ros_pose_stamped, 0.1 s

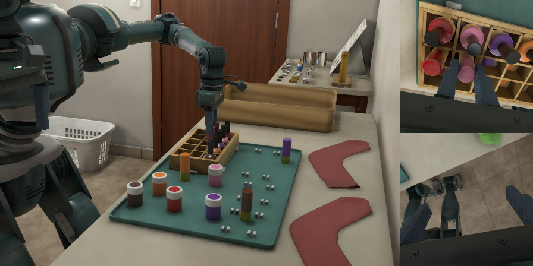R 310 -301 270, 0 0 -100, 0 -100 0, 110. L 332 373 77, 0 -1 -100, 17 -99 1, 23. Base. Camera 886 -786 520, -43 84 -33, 89 46 2
right_pose: {position: {x: 0.3099, y: -0.3010, z: 0.2698}, orientation: {x: -1.000, y: 0.000, z: 0.000, w: 0.000}}
right_gripper: {position: 0.1100}
left_pose: {position: {x: 0.3320, y: 0.3732, z: 0.0773}, orientation: {x: 0.997, y: 0.083, z: 0.000, w: 0.003}}
left_gripper: {position: 0.0233}
base: {forward: 0.0000, left: 0.0000, turn_left: 0.000}

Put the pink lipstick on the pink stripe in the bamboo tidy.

right_pose: {position: {x: 0.3101, y: -0.3008, z: 0.2697}, orientation: {x: -1.000, y: 0.000, z: 0.000, w: 0.000}}
left_pose: {position: {x: 0.3321, y: 0.3731, z: 0.0770}, orientation: {x: 0.997, y: 0.083, z: 0.000, w: 0.003}}
left_gripper: {position: 0.0333}
